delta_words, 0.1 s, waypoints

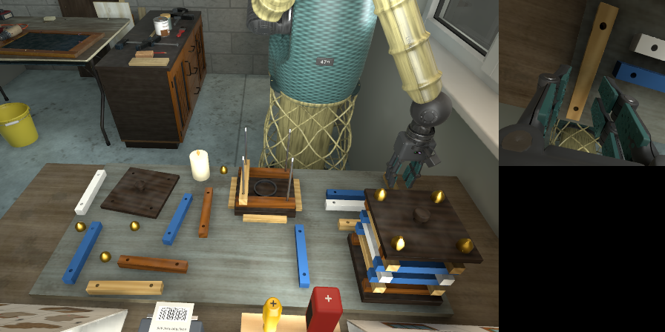R 437 617 638, 1 100 0, -100 1 6, 38. Base. Camera 1514, 0 67 74, 100 0 0

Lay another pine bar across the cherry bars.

R left 2 down 31 near 1 ccw 1 B500500500
